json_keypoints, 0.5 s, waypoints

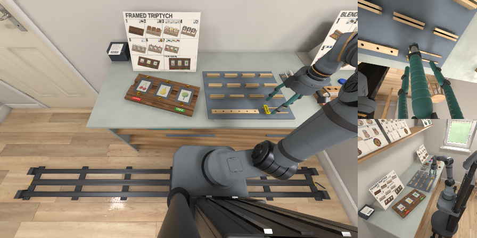R 361 -312 60, 1 1 -100, 88 -48 0, 77. Base. Camera 4 170 564, 46 1 -89, 3 -100 0
{"arm": {"points": [360.7, -312.6, 179.5, 318.6, -288.6, 59.4, 404.2, -335.0, 59.6]}, "base": [0.0, 0.0, 0.000]}

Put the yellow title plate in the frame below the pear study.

{"arm": {"points": [360.8, -312.2, 152.7, 318.8, -288.3, 32.5, 404.4, -334.6, 32.8]}, "base": [0.0, 0.2, 0.000]}
